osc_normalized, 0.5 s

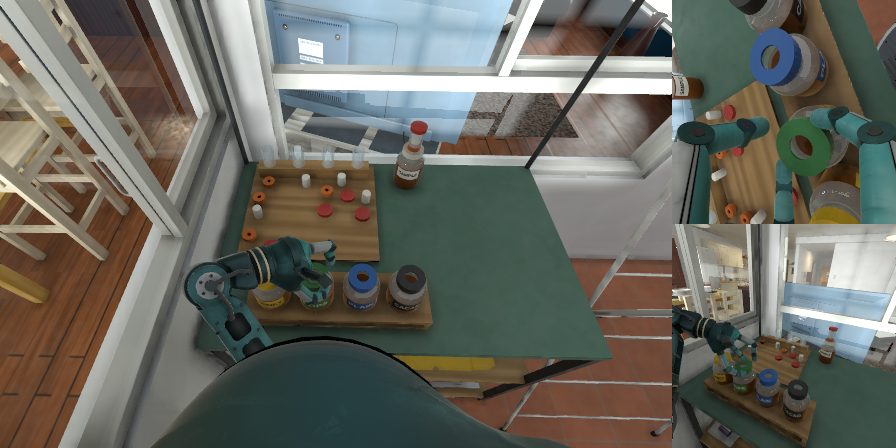R 405 -22 166, 23 -53 -82, -33 75 -58, 53, tips 0 -25 148, 33 19 152, -35 20 152. Base. Head -8 55. Camera 101 -10 761, 57 -8 -82, -14 -99 0

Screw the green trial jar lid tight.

[-0.005, -0.009, 0.000, -0.001, -0.001, -0.166, 0.50, 0.000, 0.000, 0.000, 0.000, 0.000, 0.000, 0.000, 0.000, 0.000, 0.000, 0.000, 0.000, 0.000, 0.000]
